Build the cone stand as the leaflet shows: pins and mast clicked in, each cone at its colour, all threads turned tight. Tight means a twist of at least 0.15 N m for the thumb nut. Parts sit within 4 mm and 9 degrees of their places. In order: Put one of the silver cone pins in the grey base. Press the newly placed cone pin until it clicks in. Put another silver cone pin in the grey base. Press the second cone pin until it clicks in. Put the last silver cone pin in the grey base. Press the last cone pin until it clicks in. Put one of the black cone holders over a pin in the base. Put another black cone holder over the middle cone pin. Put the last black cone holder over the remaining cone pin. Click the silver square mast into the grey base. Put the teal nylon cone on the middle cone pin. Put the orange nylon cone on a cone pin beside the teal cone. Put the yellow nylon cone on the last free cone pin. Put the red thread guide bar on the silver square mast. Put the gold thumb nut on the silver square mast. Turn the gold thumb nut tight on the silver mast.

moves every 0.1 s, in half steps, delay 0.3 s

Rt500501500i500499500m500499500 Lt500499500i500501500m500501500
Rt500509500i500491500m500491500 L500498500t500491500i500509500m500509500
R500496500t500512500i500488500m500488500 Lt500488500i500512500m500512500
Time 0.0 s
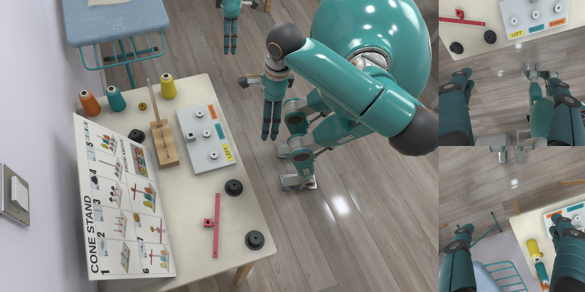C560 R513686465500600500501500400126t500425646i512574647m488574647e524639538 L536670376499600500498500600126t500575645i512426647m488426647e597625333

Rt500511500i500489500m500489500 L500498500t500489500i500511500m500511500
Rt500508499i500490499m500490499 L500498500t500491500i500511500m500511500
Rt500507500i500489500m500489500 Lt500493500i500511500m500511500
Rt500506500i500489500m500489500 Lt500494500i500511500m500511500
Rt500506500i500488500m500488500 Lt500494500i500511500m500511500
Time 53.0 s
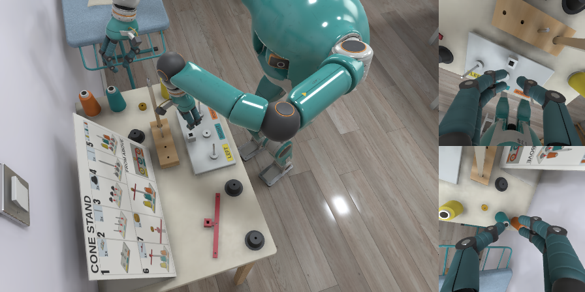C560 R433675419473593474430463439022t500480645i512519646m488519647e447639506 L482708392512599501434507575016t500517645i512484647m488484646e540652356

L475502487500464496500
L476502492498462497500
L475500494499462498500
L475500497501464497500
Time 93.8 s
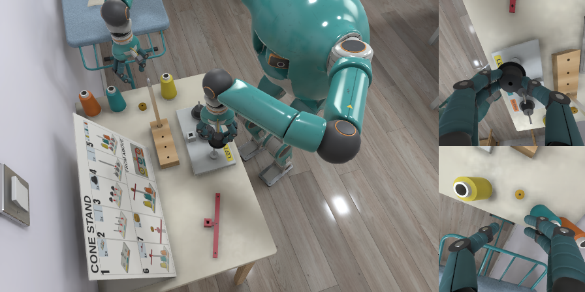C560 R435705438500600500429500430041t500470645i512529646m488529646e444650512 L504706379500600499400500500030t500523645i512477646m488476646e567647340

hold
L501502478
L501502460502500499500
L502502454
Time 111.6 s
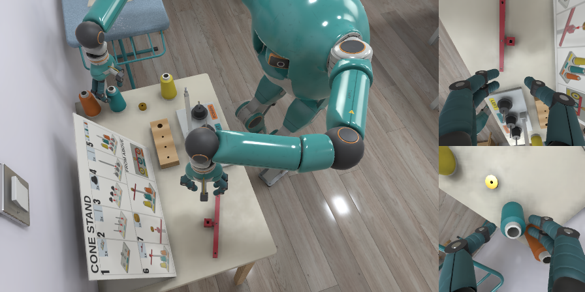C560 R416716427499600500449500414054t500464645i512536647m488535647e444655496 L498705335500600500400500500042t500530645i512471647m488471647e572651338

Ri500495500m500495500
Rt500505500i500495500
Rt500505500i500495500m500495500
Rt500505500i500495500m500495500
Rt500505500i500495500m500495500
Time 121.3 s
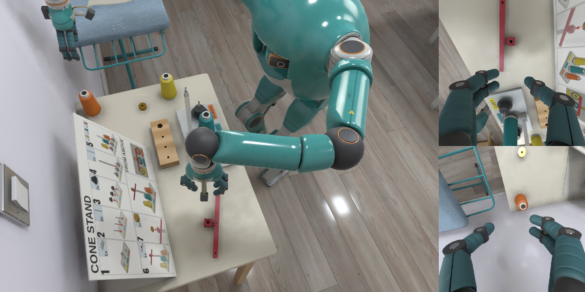C560 R397674432490599498515499401059t500461645i512538646m488538646e450636488 L498705335500600500400500500042t500530645i512471647m488471647e572651338

R501598464499492503500
R502592466499492503500
R500554481
R501516494
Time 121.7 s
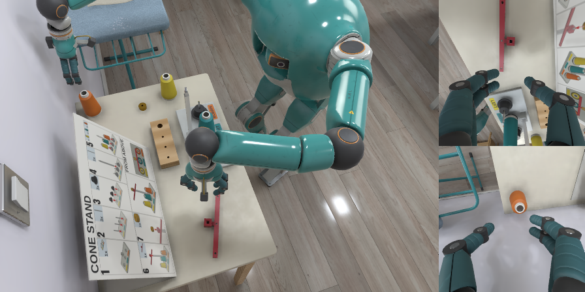C560 R393695426488599497522500403059t500461645i512538646m488538646e448645484 L498705335500600500400500500042t500530645i512471647m488471647e572651338

hold
hold
R504526500500498500500
R509550499t500505500i500497500m500497500
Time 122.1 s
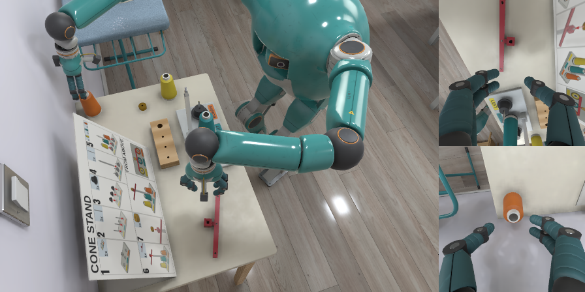C560 R393704422487599497525500403059t500461645i512538646m488538646e447652482 L498705335500600500400500500042t500530645i512471647m488471647e572651338

R507558500t500502500i500498500m500498500e495516510
R503552498t500506500i500495500m500495500e498516504
R502532499t500499500i500499500m500499500
Rt500499500
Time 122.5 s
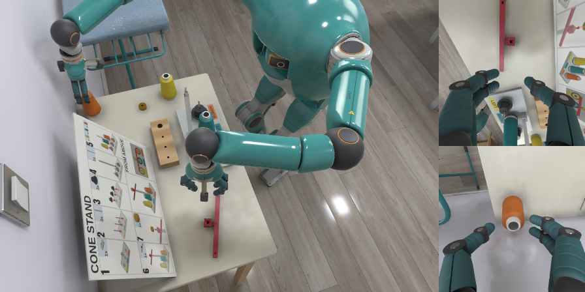C560 R395712422487599497526500403057t500463645i512537646m488537646e446654484 L498705335500600500400500500042t500530645i512471647m488471647e572651338

hold
Rt500504500i500496500m500496500
Ri500495500m500495500
hold
Rt500505500i500495500m500495500
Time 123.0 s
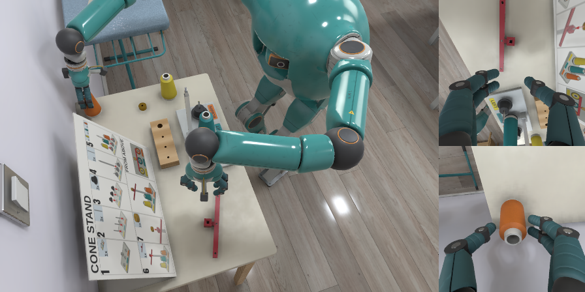C560 R395717422487599496526500403054t500464645i512535646m488535646e446657484 L498705335500600500400500500042t500530645i512471647m488471647e572651338

Rt500505500i500495500m500495500
Ri500495500m500495500
Rt500505500i500495500m500495500
Rt500502500i500498500m500498500
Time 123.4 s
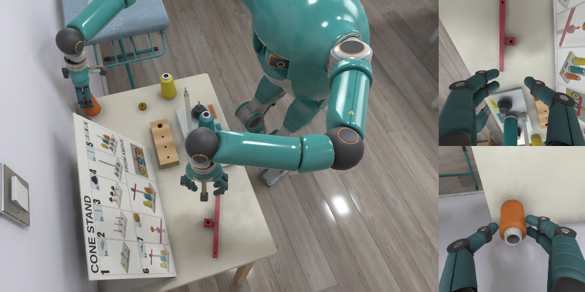C560 R395717422487599496526500403045t500468645i512530646m488530646e446657484 L498705335500600500400500500042t500530645i512471647m488471647e572651338

Rt500509498i500494499m500494499
Rt500515495i500490497m500489497
Rt500517494i500488496m500488496
Rt500517494i500487496m500486496
Rt500516495
hold
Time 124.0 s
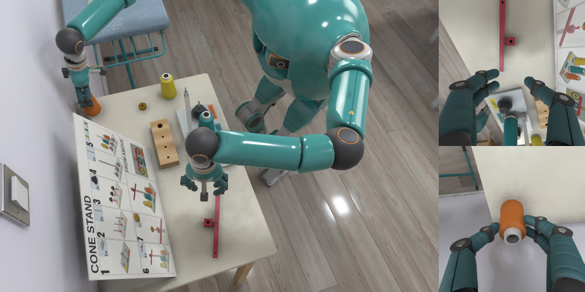C560 R395717422487599496526500403037t500473645i512526647m488527647e446656484 L498705335500600500400500500042t500530645i512471647m488471647e572651338

hold
R518472498
R541446498
R570446499
R592466496
R604474496
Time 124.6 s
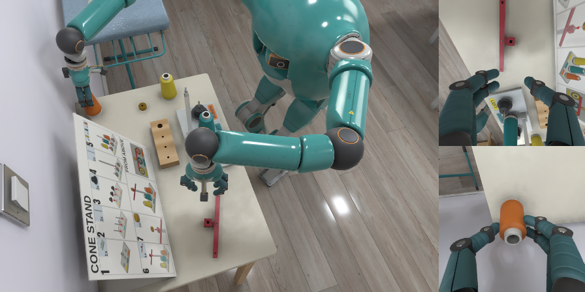C560 R396715422487599497526500403036t500473645i512526646m488527646e446655485 L498705335500600500400500500042t500530645i512471647m488471647e572651338

R606474495e502470522
R606474495
R606474495
R604476496502500499500
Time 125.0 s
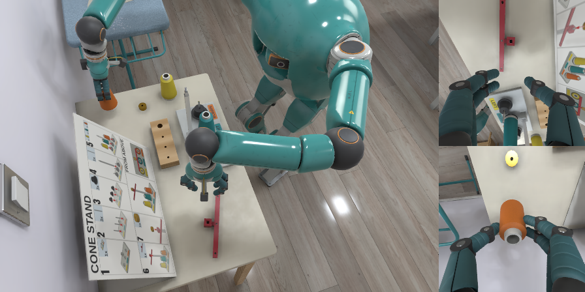C560 R415706421486599496526500403036t500473645i512526646m488527646e445649494 L498705335500600500400500500042t500530645i512471647m488471647e572651338

R603474494
R603476494e509476485
R606476495e512472478
R606474495e513474473
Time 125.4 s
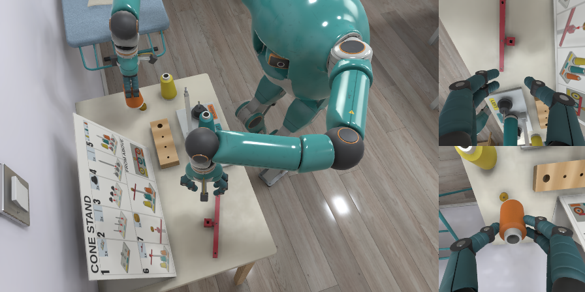C560 R438700419486599496526500403036t500473645i512526646m488527646e446643496 L498705335500600500400500500042t500530645i512471647m488471647e572651338

R603474494e516472469
R603476494e519474459
R601476495
R592486496
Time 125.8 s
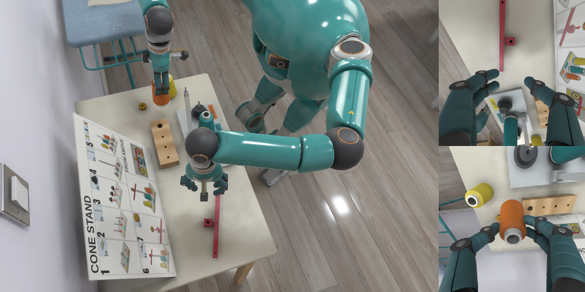C560 R462695418486599496526500403036t500473645i512526646m488527646e449638491 L498705335500600500400500500042t500530645i512471647m488471647e572651338

R576498497
R543502497
R513502499
hold
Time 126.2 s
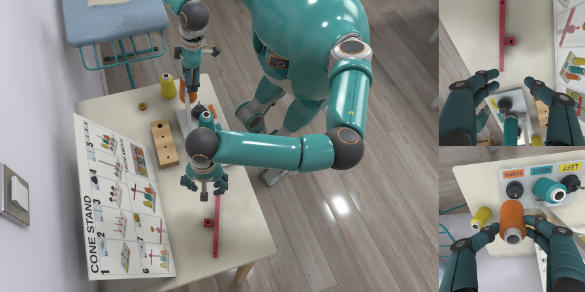C560 R484690417486599496526500403036t500473645i512526646m488527646e453632482 L498705335500600500400500500042t500530645i512471647m488471647e572651338

hold
R499518498
R499538498
R499550498
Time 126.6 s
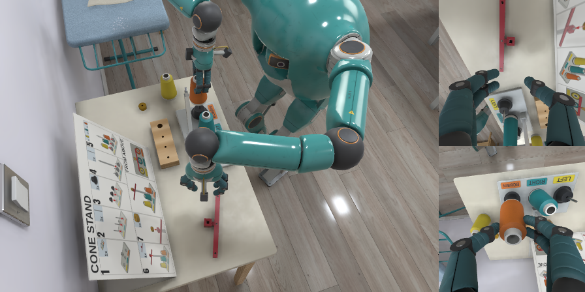C560 R489691416486599496526500403036t500473645i512526646m488527646e454632479 L498705335500600500400500500042t500530645i512471647m488471647e572651338

R500552500e492522495
R500554500e494520494
R500550500
R500536500
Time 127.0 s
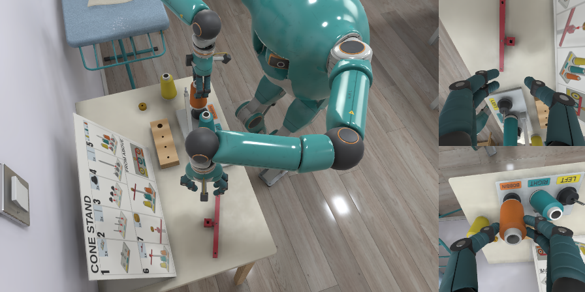C560 R489698416487599497526500403036t500473645i512526646m488527646e453635478 L498705335500600500400500500042t500530645i512471647m488471647e572651338

R500520500
R500512500
R500510500t500512497i500490498m500489498
Rt500504499i500497499m500496499
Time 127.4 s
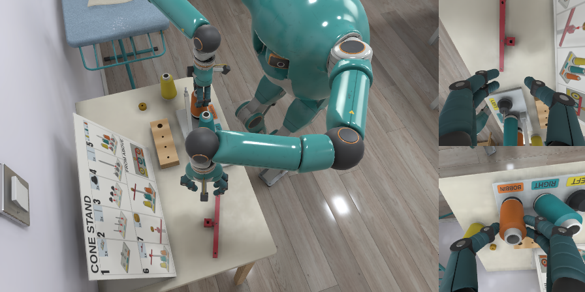C560 R489708416487599497526500403036t500473645i512526646m488527646e452640476 L498705335500600500400500500042t500530645i512471647m488471647e572651338

R498506501500500500500t500499500i500501500m500501500
Rt500498500i500502500m500502500
Rt500497500i500504500m500504500
hold
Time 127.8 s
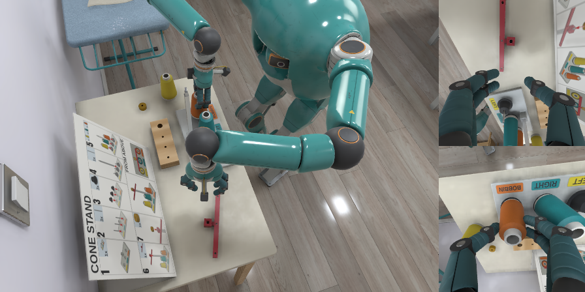C560 R489710416486599496526500403037t500472645i512526646m488527646e452641476 L498705335500600500400500500042t500530645i512471647m488471647e572651338

hold
Rt500499500
Rt500499500i500501500
hold
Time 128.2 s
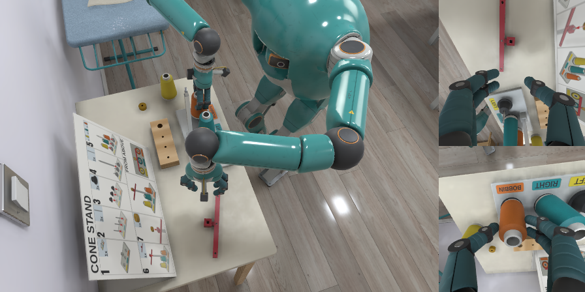C560 R489710416487599496526500403044t500469645i512530646m488531646e452641476 L498705335500600500400500500042t500530645i512471647m488471647e572651338

hold
R498464501
R493428507t500495500i500505500m500504500
R471426525500500496500t500493500i500507500m500507500
R448442545502500492500e485478578
R430464558504500491500
R425484561504502491500
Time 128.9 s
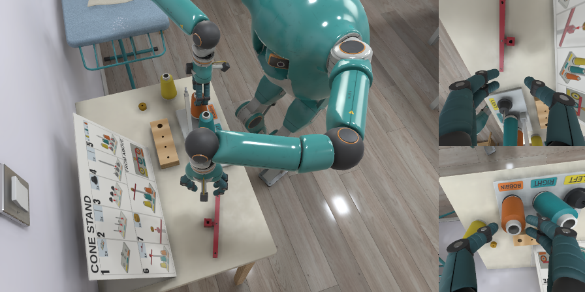C560 R488703417486599496526500403047t500468645i512532646m488532646e452638479 L498705335500600500400500500042t500530645i512471647m488471647e572651338

R427508560504502491500
R430532558505500492500
R436548552505500492500
R447552543503500493500e496522557
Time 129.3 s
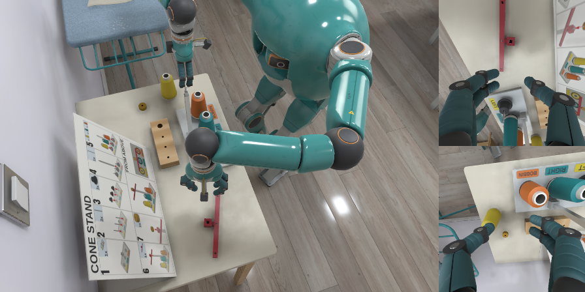C560 R474694429493600497525499403059t500462645i512537646m488538646e448636498 L498705335500600500400500500042t500530645i512471647m488471647e572651338

R469534526
hold
R500500500500500500500
hold
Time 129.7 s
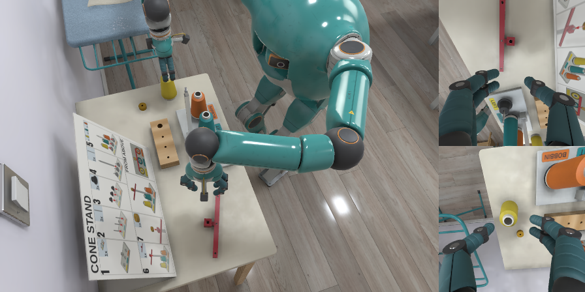C560 R461703440500600500525500403059t500461645i512538646m488538646e446643513 L498705335500600500400500500042t500530645i512471647m488471647e572651338

hold
R502528499
R503554498t500505500i500497500m500496500
R503560498t500502500i500498500m500498500
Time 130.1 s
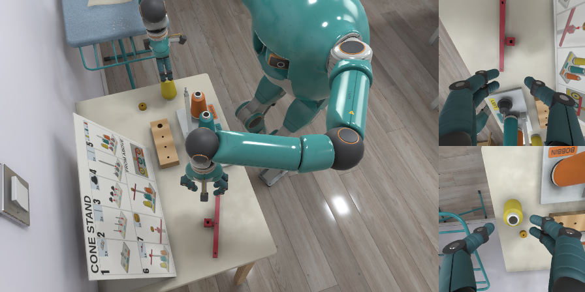C560 R460704442500600500525500403059t500461645i512538646m488538646e446643515 L498705335500600500400500500042t500530645i512471647m488471647e572651338

R502550499t500506500i500495500m500495500
R500528500t500499500i500499500m500499500
R500510500
Rm500501500
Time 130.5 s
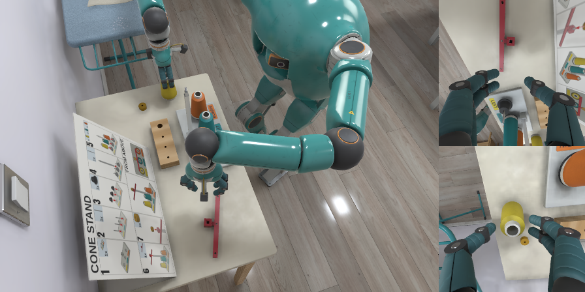C560 R460716441500600500525500403054t500464645i512536646m488536646e445648513 L498705335500600500400500500042t500530645i512471647m488471647e572651338

Rt500504500i500496500m500496500
Rm500495500
Ri500495500
Rt500504500i500496500m500495500
Rt500504500i500496500m500495500
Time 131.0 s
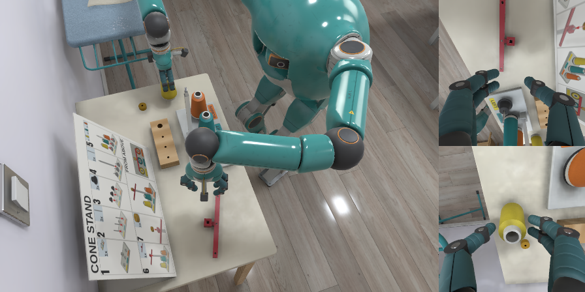C560 R460717441500600500525500403053t500464645i512535646m488535646e444649513 L498705335500600500400500500042t500530645i512471647m488471647e572651338

Rt500504500i500496500m500495500
Rt500504500i500496500m500495500
Rt500499500i500496500m500501500
Rt500499500i500499500m500501500
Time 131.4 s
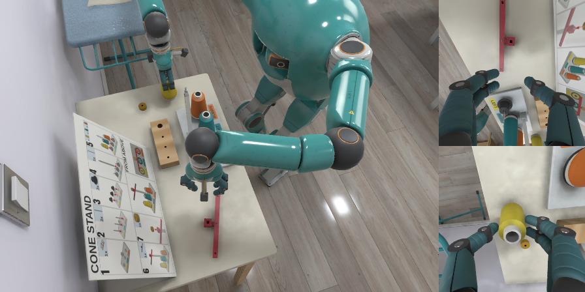C560 R460717441500600500525500403042t500470645i512529646m488529647e444649513 L498705335500600500400500500042t500530645i512471647m488471647e572651338

Rt500506499i500497500m500495499
Rt500514496i500493498m500490497
Rt500518495i500489497m500486497
Rt500511497i500492498m500491498
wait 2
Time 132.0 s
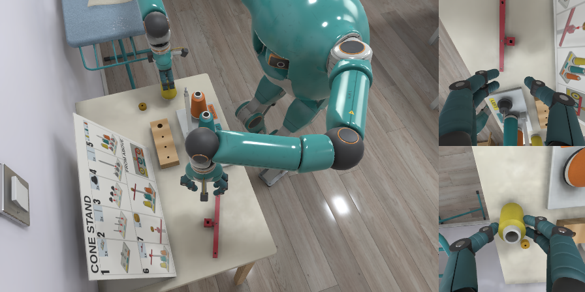C560 R460717441500600500525500403038t500472645i512526647m488527647e445649513 L498705335500600500400500500042t500530645i512471647m488471647e572651338

R505466497
R514432491
R527416483e508460483
R542416476t500512497i500491498m500490498e510456468
R547418473t500514496i500490497m500488497e510460460
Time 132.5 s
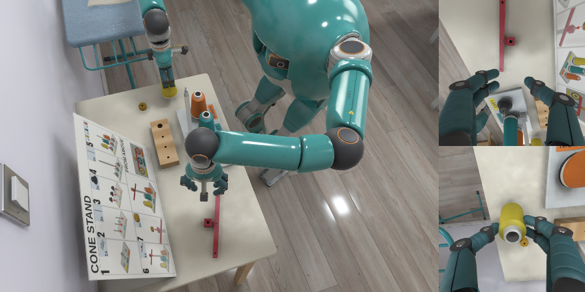C560 R461712441500600500525500403037t500473645i512526646m488526647e445648513 L498705335500600500400500500042t500530645i512471647m488471647e572651338

R546420471t500515496i500488497m500487497e512462459
R546418471
R547418470
R550420466i500489497
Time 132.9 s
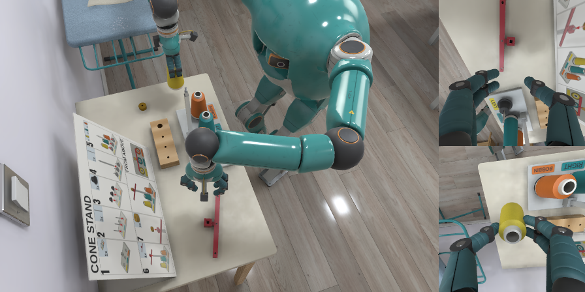C560 R470694435500600500525500403036t500473645i512526646m488526647e447639507 L498705335500600500400500500042t500530645i512471647m488471647e572651338

R551428461
R552442448e531462433
R557460436e536466423
R556480424e538478417
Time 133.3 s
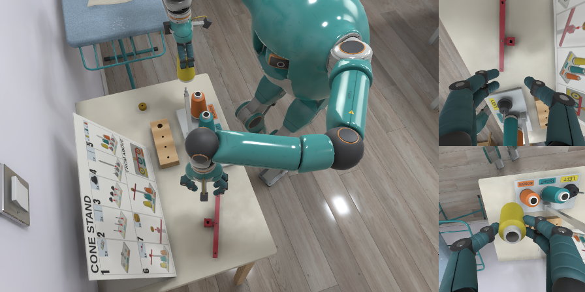C560 R480676428500600500525500403036t500473645i512526646m488526647e451630497 L498705335500600500400500500042t500530645i512471647m488471647e572651338

R550498419
R544514416
R537526416
R525540416
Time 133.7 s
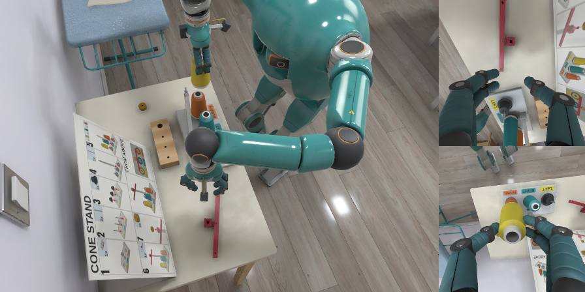C560 R493668413500600500525500403036t500473645i512526646m488526647e458623481 L498705335500600500400500500042t500530645i512471647m488471647e572651338

R517548418e537522432
R513554419
R509554421498500501500
R508558431
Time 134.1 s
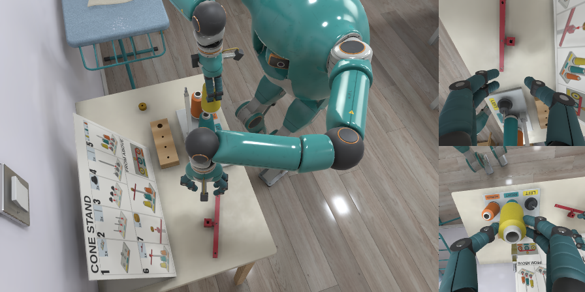C560 R500675394500600501525501403036t500473645i512526646m488526647e466626462 L498705335500600500400500500042t500530645i512471647m488471647e572651338

R508556445
R502536470
hold
R500498500
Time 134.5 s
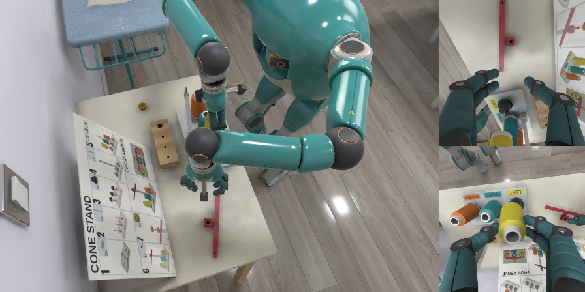C560 R502688378500600501525501403036t500473645i512526646m488526647e475634448 L498705335500600500400500500042t500530645i512471647m488471647e572651338

hold
hold
hold
R498518501498500501500
